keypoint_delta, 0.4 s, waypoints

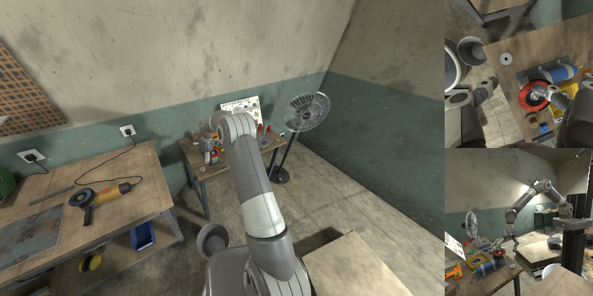R -114 732 725, -12 98 17, -16 -19 97, 65, tips 0 -54 176, 30 123 159, 0 35 160, -30 124 157. Base. Head -8 43. Camera 875, 0 68 74, 100 0 0

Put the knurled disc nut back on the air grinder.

R459528497557489494495520429t500519485i500502499m500496498r500499501 B500500500 E501500
